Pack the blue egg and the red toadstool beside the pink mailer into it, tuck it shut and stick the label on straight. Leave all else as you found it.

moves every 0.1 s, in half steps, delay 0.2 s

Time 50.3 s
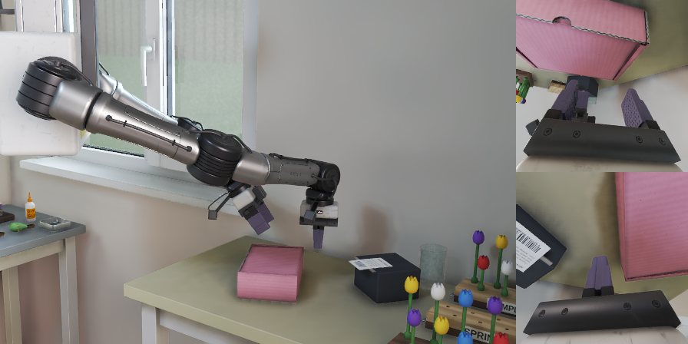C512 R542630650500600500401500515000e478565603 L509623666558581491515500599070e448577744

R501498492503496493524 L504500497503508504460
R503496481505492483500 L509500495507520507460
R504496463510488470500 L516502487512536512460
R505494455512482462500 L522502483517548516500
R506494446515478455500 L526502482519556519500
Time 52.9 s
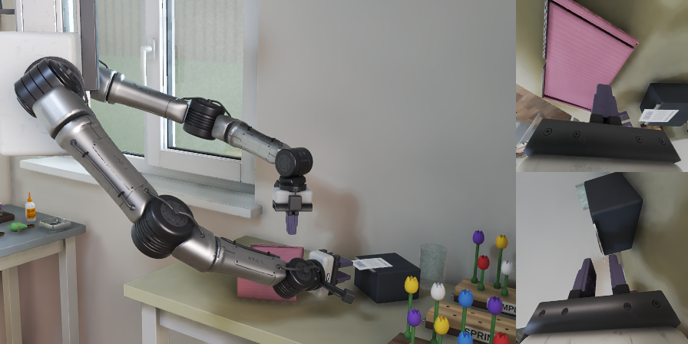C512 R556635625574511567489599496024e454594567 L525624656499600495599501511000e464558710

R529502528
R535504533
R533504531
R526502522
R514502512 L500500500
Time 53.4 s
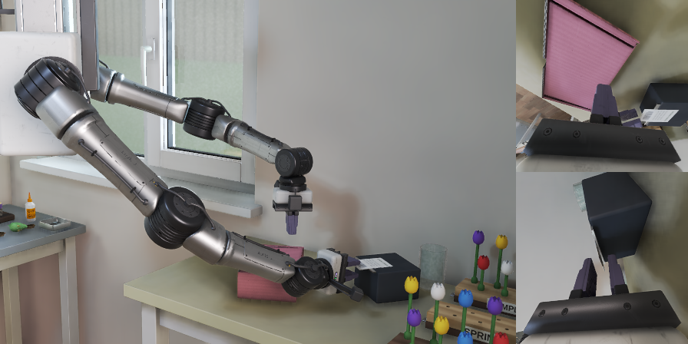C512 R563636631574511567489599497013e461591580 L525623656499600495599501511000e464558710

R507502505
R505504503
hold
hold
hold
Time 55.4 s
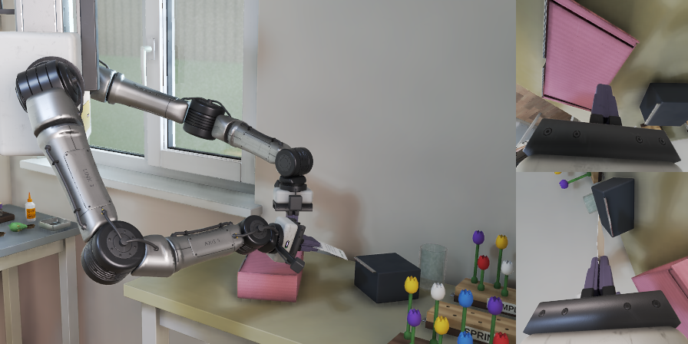C512 R532620624585529543467595501000e428606554 L525623656499600494599502511000e464558710

R417514581502516510500
R422510587501512508500
R428508584499510506500
R443506567499506504500e451526574
R461504548500504502500e464516554
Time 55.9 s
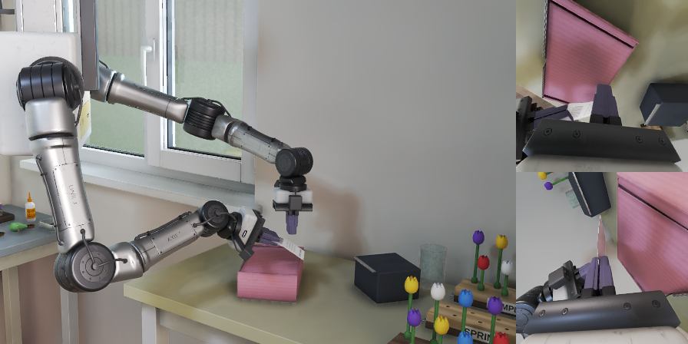C512 R511623644588537531459591505000e411619576 L525623656499600495599501511000e464558710

R481502523e482506527
hold
R500502500
hold
hold
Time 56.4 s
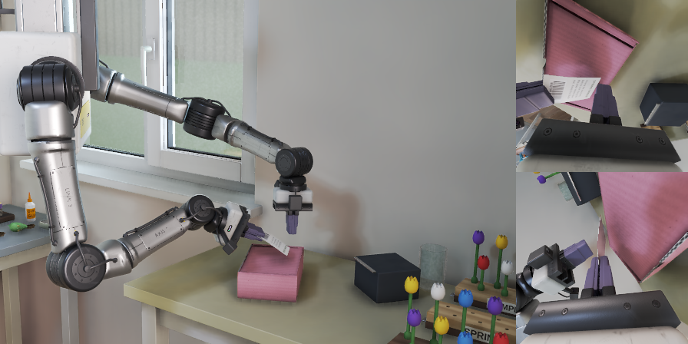C512 R505624651588538529459591506000e406621583 L525623656499600495599501511000e464558710

hold
R500508500
R500518500 L499502496
R500528500500500502500 L494510489
R500534500 L490520477
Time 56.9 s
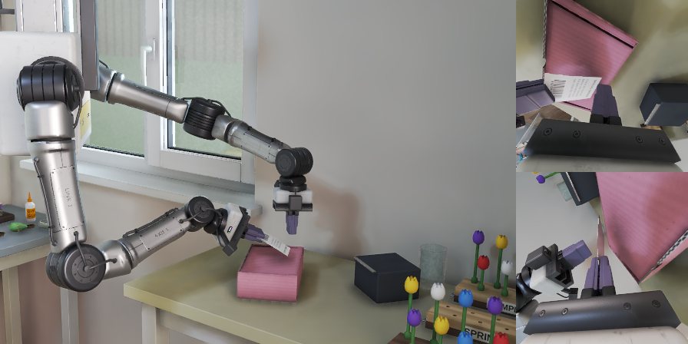C512 R505626651588538530459591506000e405621583 L525624656499600495599501511000e464558710

R500536500 L485532468
R500534500 L482540464
R500524498 L486546472e491518467
R500518498500500500514 L491546483
L495540495
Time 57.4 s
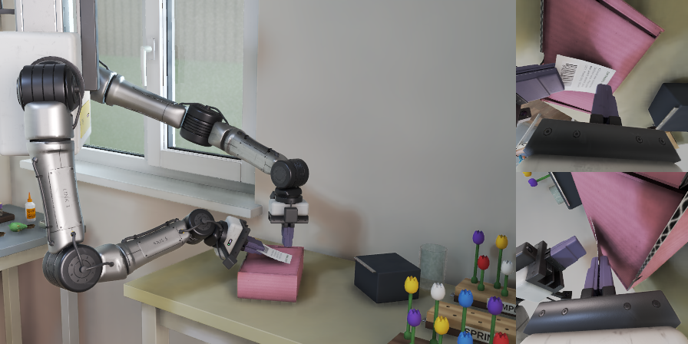C512 R505634651587539530458590506000e403622584 L521632649499600494599502511000e462562702

L496534499
L498522500
R500500500 L500512500
hold
hold
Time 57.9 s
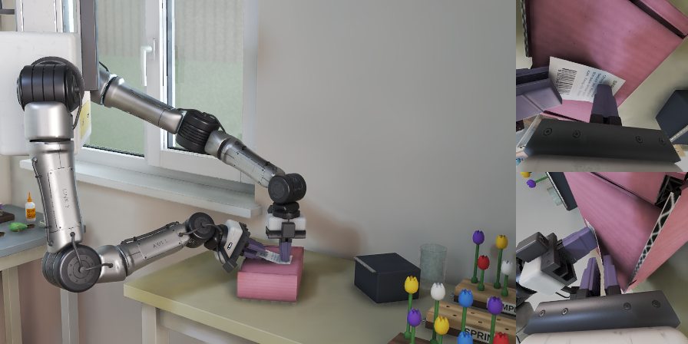C512 R506635651587538530458591506014e403622584 L520639648499600495599501511000e461566699

hold
hold
hold
R491498497
R481492493
R467486485 L498504500
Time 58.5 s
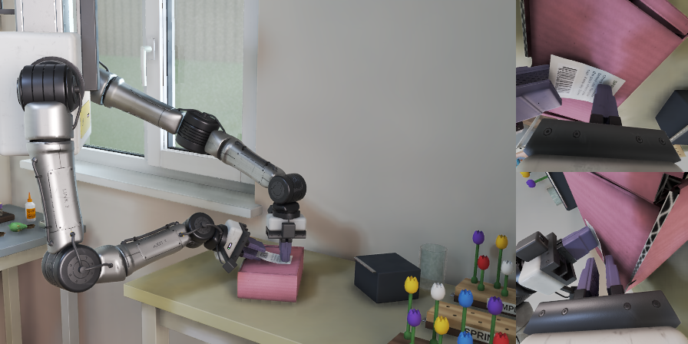C512 R505635651587538530458591506014e402622584 L520639648499600495599501511000e461566699

R456478476500500500540 L496498501
R446472466500500500540 L488490502
R440468454500500500540 L478484503
R441464446500500500540 L472490504
R443464444500500500540 L468502505
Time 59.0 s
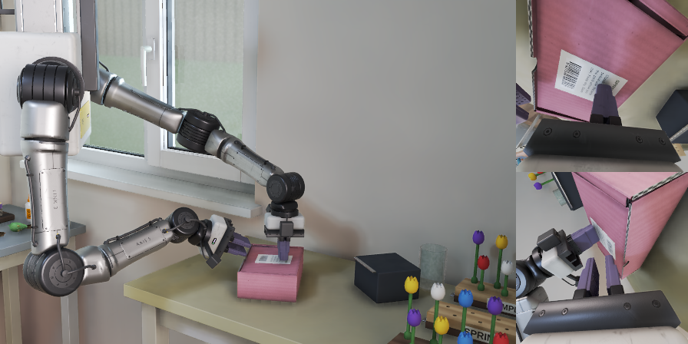C512 R494630645587539530458590506015e395622578 L519638648499600495599501511000e461565701

R450468451500500498540 L474514504
R462476461500500498532 L484518502
R478486477 L494516501
R490494489 L500508500
L500502500
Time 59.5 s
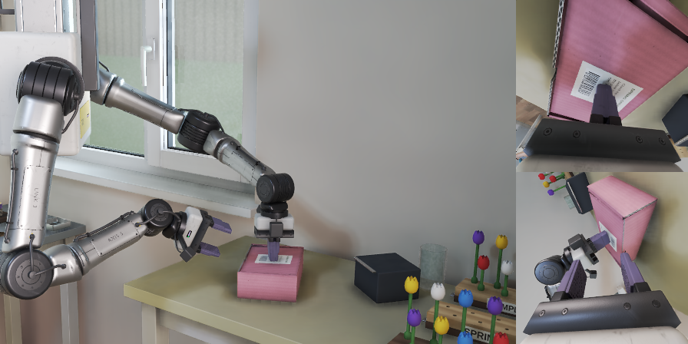C512 R481621632588538530458591506065e383617563 L513639649499600495599501511000e461567709

L498496500500500500500
L488488502
L478484503e505486530
L471492507
L468504505
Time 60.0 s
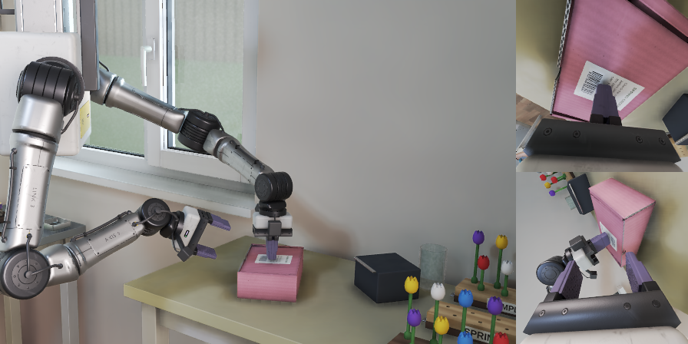C512 R481621632588538530458591506070e382617562 L511637649499600495599501511000e461566712

L474514504
L486518502
L496514501
hold
L498498500
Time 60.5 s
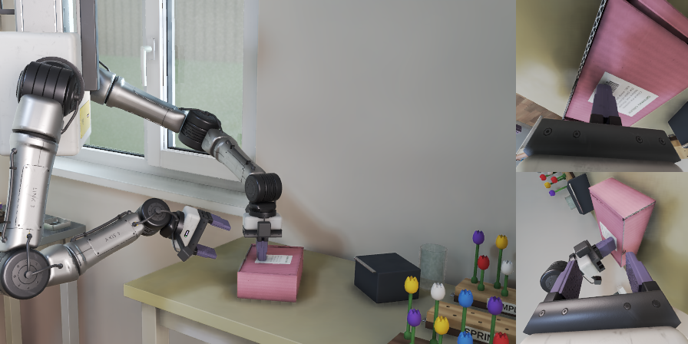C512 R481621632588538530458591506070e382617562 L506639650499600495599501511000e461567716

L498486500500500500540
L499464508500500500540
L501446518500500500540
L499434535500500500540
L497432545500500500540
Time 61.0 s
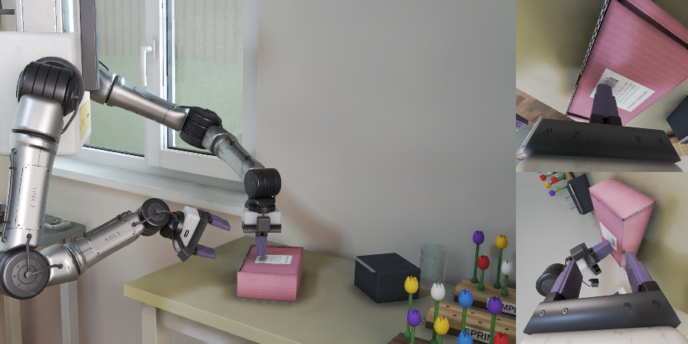C512 R481621632588538530458591506070e382617562 L505633652500600495599501511000e462564720

L497440545500500500540e503460556
L497454535500500502540
L499474518500500502540
L499488508500500500534
hold
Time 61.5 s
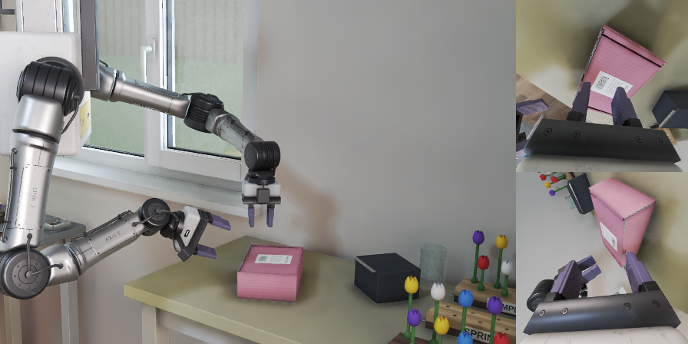C512 R481621632588538530458591506070e382617562 L505619661499600495599501511045e462556731

hold
hold
hold
hold
hold
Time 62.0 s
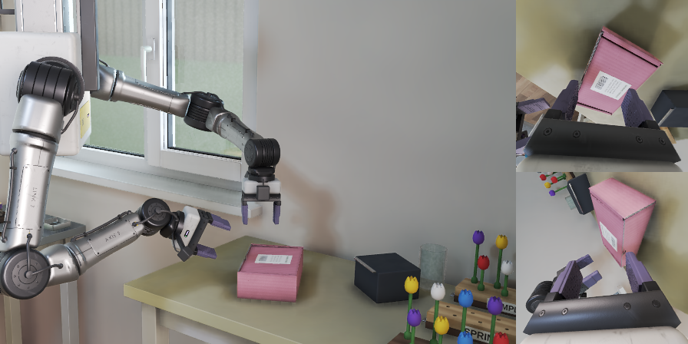C512 R481621632588538530458591506070e382617562 L505619662500600495599501511070e462555732

hold
hold
hold
hold
hold
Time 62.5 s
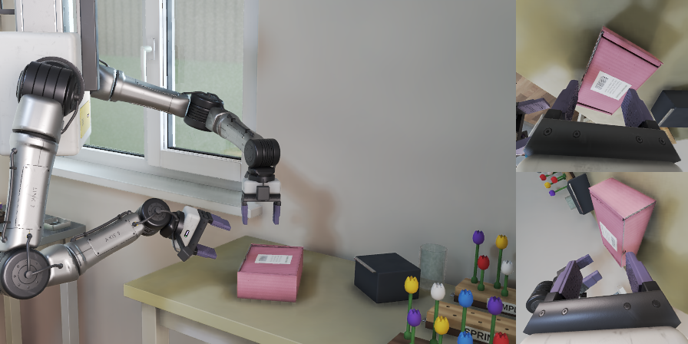C512 R481621632588538530458591506070e382617563 L505619662500600495599501511070e462555732

hold
hold
hold
hold
hold
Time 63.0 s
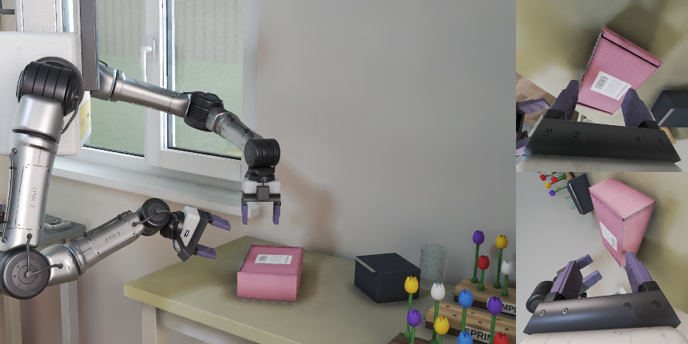C512 R481621632588538530458591506070e382617563 L505619662500600495599501511070e462555732

done
